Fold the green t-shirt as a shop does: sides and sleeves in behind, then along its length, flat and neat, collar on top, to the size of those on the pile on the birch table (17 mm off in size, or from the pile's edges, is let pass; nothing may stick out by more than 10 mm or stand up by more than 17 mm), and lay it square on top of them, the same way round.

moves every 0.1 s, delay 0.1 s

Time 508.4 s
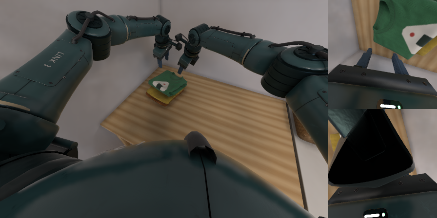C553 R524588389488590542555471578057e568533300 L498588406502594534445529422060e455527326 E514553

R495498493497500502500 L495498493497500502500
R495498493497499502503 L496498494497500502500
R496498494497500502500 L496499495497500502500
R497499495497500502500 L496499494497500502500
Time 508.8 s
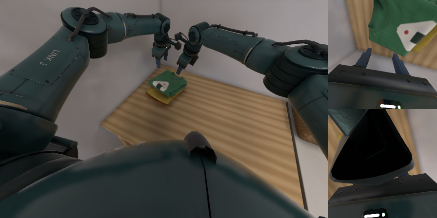C553 R522587385485591538556476579058e570533300 L496587403500596529444524421060e454525326 E514553

R496499496498500502500 L497499495497500502500
R497500496498500501500 L497499496498500502500
R497500496498500501500 L498500496
R498500497498500501500 L497500497499500501500
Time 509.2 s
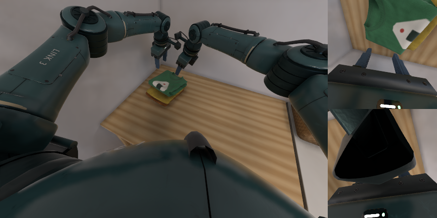C553 R521587383483592535557480580060e570533300 L495586401497597526444519420060e454525326 E514553

R499500498
hold
hold
hold
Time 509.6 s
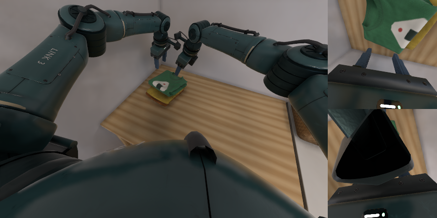C553 R520587382482593533557482580060e570533300 L494586400496597525444518419060e453524326 E514553

R499500497501500499500 L500500499
R497500494503500498500 L499499498501500499500
R496501492504501497500 L499498498502500498500
R496501490505501496500e510489497 L499499498502500498500
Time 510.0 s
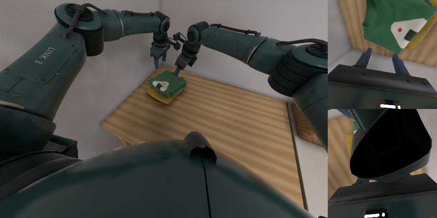C553 R520587381484592536556479580060e571532299 L494586399497597526444520420060e452524326 E514553

R495501488505501496500 L498499498502500499500
R495501486505502496500 L498498498502500499500
R494502485506502495500 L498498498503500498500
R494502485507501494500 L498499497503500497500e488490498
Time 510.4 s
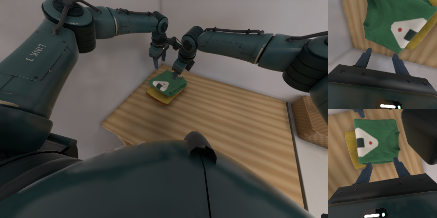C553 R517587375490589544557469576060e575528298 L493585399499596529444524420060e447522326 E514553

R493502484507501494500 L498499497503500497500
R493501484507501494500 L499498497503500498500
R494501484507502494500 L498498497503500498500
R494501484507502494500 L498498497503500498500
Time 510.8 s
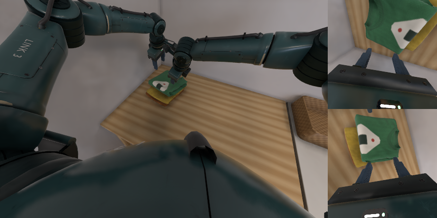C553 R515588368499584554555455571060e576523298 L493585397502594534445529422060e442518325 E514553

R494502485506501495500 L498498497503500498500
R494502487506501495500 L499499497502500498500
R495502488505501495500 L499499497502500498500
R495501489504501496500 L498498498502500498500
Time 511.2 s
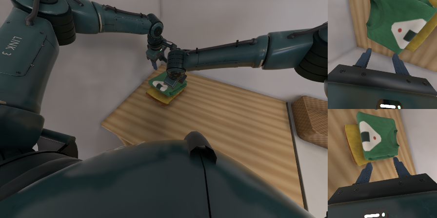C553 R512589362506578562552444565060e574521298 L492584396505593538446534423060e438516324 E514553

R496501491504501497500e492494500 L499498498
R497501493503501497500 L499499499501500499500
R498500496
L500500500
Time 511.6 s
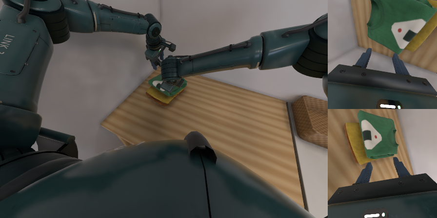C553 R510588358510574566550439561060e570518298 L491583395507591540447537424060e435515323 E514553

R501500500500500500500
hold
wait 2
R501500500 L501500500500501500500
R504500500500501500500 L505500500 B500501503
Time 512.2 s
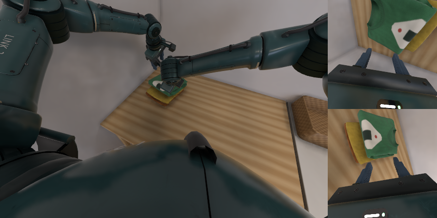C553 R511588358511574566550438561060e570518298 L492583395507592540447537424060e435515323 E514553

R507500500 L509500501500501500500 B499501507
R510500500500502500500 L513501502500502500500 B499501510
R514500499500503500500 L517500501500503500500 B498501512
R517500499500503500500 L521500501500503500500 B498502515
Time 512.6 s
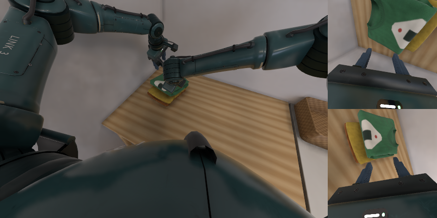C553 R514588358512574566551439560060e572518297 L495584396508592539445537425060e438516324 E514553

R519500499500503500500 L523500501500503500500 B498502517
R520500499500504500500 L526500501500504500500 B498502519
R522500499500505500500 L529500501501505500500 B497502521
R524500498500505500500e514496495 L529500500501505500500e525504500 B497502522
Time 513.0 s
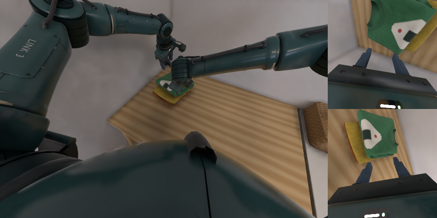C553 R522589358515574565554439557060e578518296 L506583396510592539441537428060e446519325 E514553

R524500497500504500500e514495494 L529500500500504500500e527504499 B497503522
R524500497500504500500 L530499500500504500500 B497503522
R523500497500505500500 L529500499500504500500 B498502521
R521500496500504500500 L527500498500504500500 B498502520
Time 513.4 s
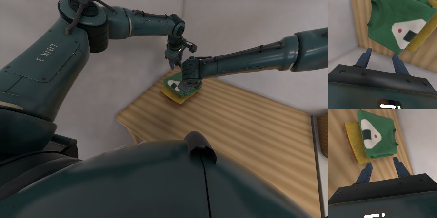C553 R532589357519574564558439553060e585517293 L519584397512592538436537432060e457522325 E514553

R520500497500504500500 L526500498500504500500 B498502519
R518501497500504500500 L522500498501503500500 B498502517
R515500497500503500500 L518500498501503500500 B498501514
R512500497500502500500 L516501498 B498501511
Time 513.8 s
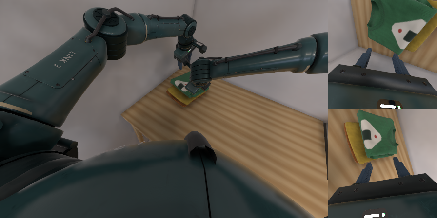C553 R541589356523574563562439549060e590516291 L530584396514592538433537436060e468525324 E514553

R509500498 L512500499500502500500 B499501509
R505500499500501500500 L507500500 B500501506
hold
hold
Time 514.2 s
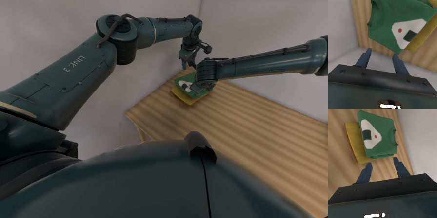C553 R545589355525574563563439548060e593516290 L535584395516592537431537438060e473528322 E514553

hold
hold
hold
R498501501501500499500 L500500500
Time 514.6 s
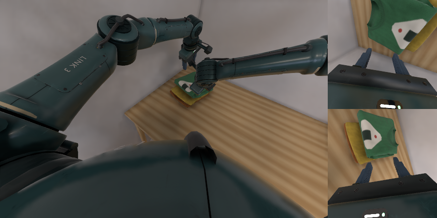C553 R545589355525574563563439548060e593516290 L535584395516591537431537438060e473528322 E514553

R495502501502500498500
R494503502502501497500
R493503503502501496500
R492503503503500495500
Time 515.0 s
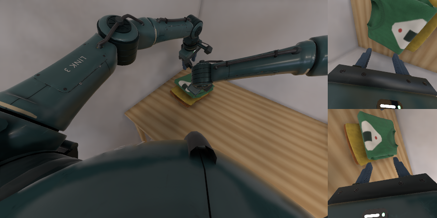C553 R543590356528571564561435545060e590517291 L535584395516591537431537438060e473528322 E514553

R492504503503500495500
R492505504504501495500
R492505504504501494503
R491506505504501493500
